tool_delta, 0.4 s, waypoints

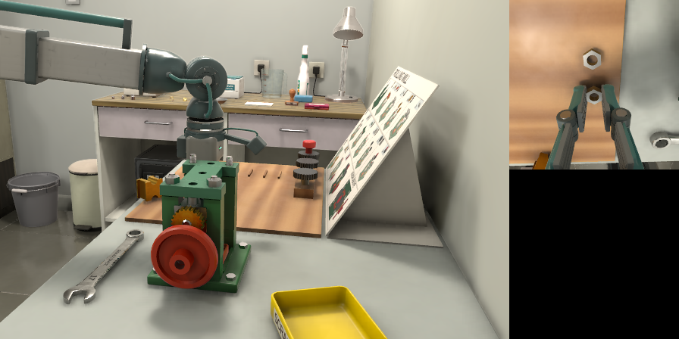R -80 306 805, 0 100 -1, -15 0 -99, 16. Base. Camera 336, 1 28 96, 100 -3 0

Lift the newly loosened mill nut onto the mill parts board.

R500500506500500500484
